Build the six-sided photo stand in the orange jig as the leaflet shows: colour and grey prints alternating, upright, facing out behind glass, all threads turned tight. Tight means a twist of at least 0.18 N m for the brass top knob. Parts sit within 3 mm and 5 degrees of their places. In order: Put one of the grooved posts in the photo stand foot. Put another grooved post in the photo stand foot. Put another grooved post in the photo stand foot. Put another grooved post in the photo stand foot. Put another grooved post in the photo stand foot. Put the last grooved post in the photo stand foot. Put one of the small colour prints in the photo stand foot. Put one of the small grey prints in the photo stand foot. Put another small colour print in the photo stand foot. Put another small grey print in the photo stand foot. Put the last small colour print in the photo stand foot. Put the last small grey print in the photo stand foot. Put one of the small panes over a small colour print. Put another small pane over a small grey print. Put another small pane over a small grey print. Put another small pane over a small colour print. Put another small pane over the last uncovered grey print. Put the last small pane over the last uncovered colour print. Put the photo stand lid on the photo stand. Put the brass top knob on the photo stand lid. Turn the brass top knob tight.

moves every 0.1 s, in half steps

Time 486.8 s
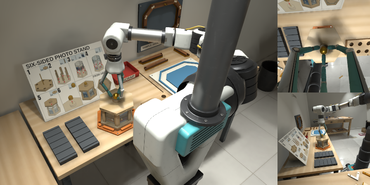C540 R477693475500600500600500504033t500477699i520512699m481511699e566619472

R500498496500338500500
R500498498500338500500
R500496498500338500500
R500498498500338500500
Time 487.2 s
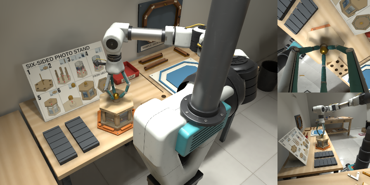C540 R477693475500600500551500586033t500477699i520512699m481511699e566617473

R500496496500338500500
R500498496500338500500
R500498496500338500500
R500498498500338500500t500505500i496497500m504498500
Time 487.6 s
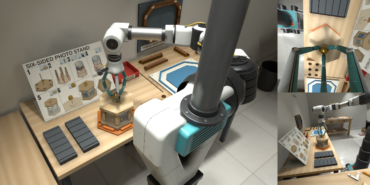C540 R477693475500600500466500594033t500477699i520512699m481511699e566616473

R500496498500338500500
R500498498500364500500t500505500i496497500m504498500
R500498498500412500500t500499500i499500500m500500501
Rt500505498i493496498m506497498
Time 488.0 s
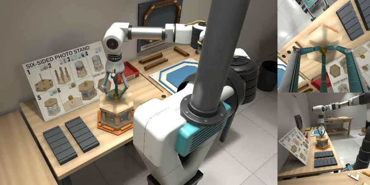C540 R477693475500600500411500545026t500481700i517510700m483509700e566614474

Rt500510496i487492495m513493495
Rt500510497
R500496496m511494496
hold
Rm511494496
Rm512494496
Rt500510497i488491495
Ri487491495
R500494496m513493495
hold
Rt500511497i486490494m514493495
